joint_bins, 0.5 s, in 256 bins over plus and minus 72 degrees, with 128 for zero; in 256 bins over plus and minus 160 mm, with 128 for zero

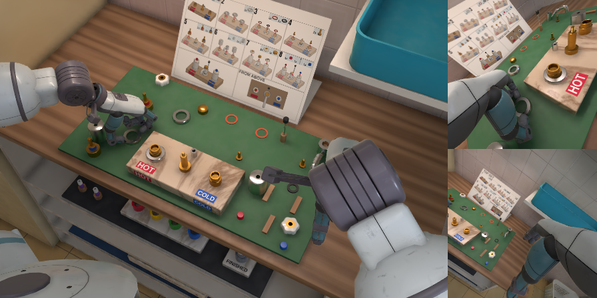R joints 145 47 -70 119 90 -88 48, 627 -80 364, 0 0 -100, 90 44 0, 119, tips 21 -14 152, 30 130 154, 6 130 155. L joints 115 100 -85 121 83 -53 18, 564 514 10, -12 -6 -99, -99 12 11, 26, tips 24 -25 134, 25 -90 134, 9 -54 86. Torso joints 275. Base. Camera 237 -276 1043, 38 46 -80, 76 -65 -1

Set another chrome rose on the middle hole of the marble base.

128 128 128 128 128 128 128 255 128 128 128 128 128 128 128 128 128 130 127 135 130 132 120 128 24 128 128 128 128 128 128 128 128 123 128 128 128 128
